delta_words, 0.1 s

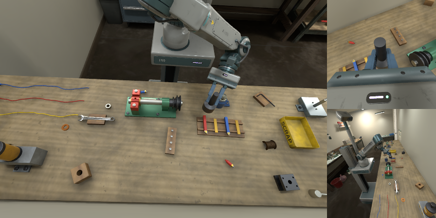R 216 499 312, -35 58 -74, -90 0 43, 23. Camera 658, 3 88 48, 100 -4 0

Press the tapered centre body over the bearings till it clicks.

R right 47 up 7 away 28 ccw 2 close 23
